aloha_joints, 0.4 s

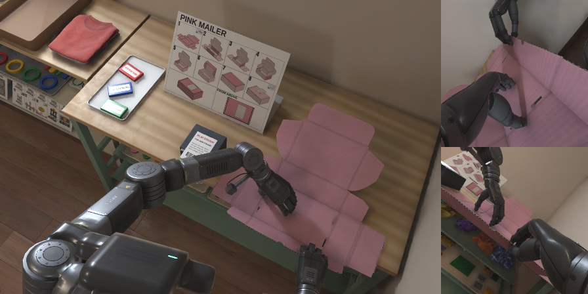R joints -17 3 3 115 37 -25 -35, 428 -187 783, 60 14 -79, 77 18 62, 0, tips 16 40 124, 22 54 125, 4 52 124, -13 49 121, -28 51 109. L joints 63 6 -74 46 96 -57 -82, 546 -43 757, 18 -5 -98, 23 97 -1, 83, tips 13 2 124, 21 -97 125, 4 -95 125, -12 -97 122, -27 -97 106. Torso joints 295. Base. Camera -14 -135 1924, 48 25 -84, 47 -88 1
[1.100, 0.107, -1.296, 0.808, 1.681, -0.991, -1.426, 0.86, 0.013, 0.002, 0.124, 0.021, -0.097, 0.125, 0.004, -0.095, 0.125, -0.012, -0.097, 0.122, -0.027, -0.097, 0.106, -0.299, 0.049, 0.045, 2.015, 0.646, -0.443, -0.604, 0.00, 0.016, 0.040, 0.124, 0.022, 0.054, 0.125, 0.004, 0.052, 0.124, -0.013, 0.049, 0.121, -0.028, 0.051, 0.109, 0.295, 0.000, 0.000, 0.000]

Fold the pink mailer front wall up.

[1.114, 0.117, -1.298, 0.835, 1.675, -1.004, -1.383, 0.85, 0.015, 0.001, 0.124, 0.021, -0.095, 0.125, 0.004, -0.095, 0.125, -0.013, -0.097, 0.122, -0.027, -0.097, 0.107, -0.291, 0.076, 0.024, 2.005, 0.611, -0.427, -0.548, 0.00, 0.016, 0.061, 0.115, 0.020, 0.041, 0.120, 0.004, 0.048, 0.122, -0.012, 0.046, 0.120, -0.028, 0.051, 0.109, 0.296, 0.000, 0.000, 0.000]
